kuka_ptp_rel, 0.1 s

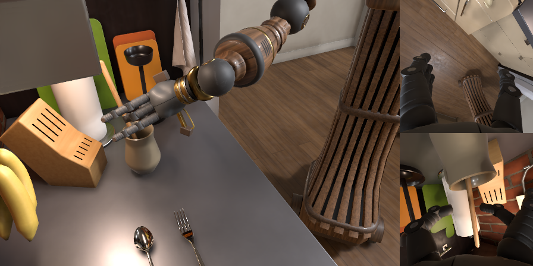R joints 47 18 42 -45 -73 3, 695 -634 159, 11 -85 -51, 98 0 21, 47, tips 0 -33 129, 23 102 129, 0 31 130, -23 102 129. L joints 44 8 76 22 -109 86, 692 247 204, 18 -24 -95, -16 -96 21, 126, tips 0 76 145, 23 -74 147, 0 -74 147, -23 -74 147. Torso joints 916. Camera 1200 -248 586, -72 -31 -63, -38 93 -2

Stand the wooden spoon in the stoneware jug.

R: PTP_REL {A1 -0.57, A2 -0.34, A3 1.56, A4 0.03, A5 -0.98, A6 -0.49}
R: GRIP(46.1)
